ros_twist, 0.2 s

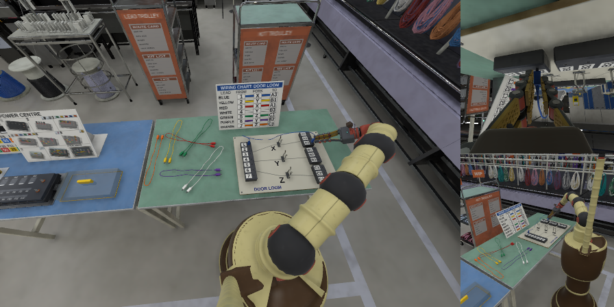R 535 -490 78, 36 77 -53, -91 42 -1, 12. Base. Head -13 57. Camera 44 168 896, 53 -11 -84, -22 -98 0

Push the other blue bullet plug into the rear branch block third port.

twist: {linear: {x: 0.003, y: 0.001, z: -0.024}, angular: {x: 0.00, y: 0.00, z: 0.00}}
gripper: {position: 0.000}
cmd_vel: {linear: {x: 0.000, y: 0.000}, angular: {z: 0.00}}
head: {pan: 0.00, tilt: 0.00}
